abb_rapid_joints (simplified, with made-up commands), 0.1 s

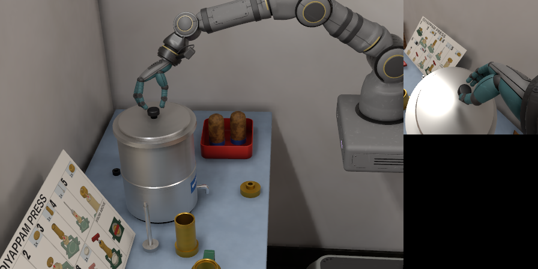R joints -9 46 -3 58 38 44 -22, 662 172 1050, -8 36 -93, 96 28 3, 30, tips 13 18 104, 18 59 105, 3 60 106. Torso joints 582. Base. Camera 348 1476 1780, 13 -84 -53, -99 -12 -5
MoveAbsJ [-8.6,46.4,-3.2,57.6,37.8,44.0,-22.1], v10, fine, tool0;
g_MoveTo 29.7;
Set_thumb [12.6,17.6,104.4];
Set_index [17.6,59.2,105.3];
Set_middle [3.0,60.4,105.6];
Set_torso [582.5];
Set_base [0.0,0.0,0.0];

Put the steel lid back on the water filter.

MoveAbsJ [-8.8,40.8,-4.2,59.0,36.3,48.0,-19.4], v300, fine, tool0;
g_MoveTo 51.1;
Set_thumb [12.6,4.6,104.4];
Set_index [17.6,73.2,105.3];
Set_middle [3.0,73.4,105.6];
Set_base [0.1,0.1,0.0];
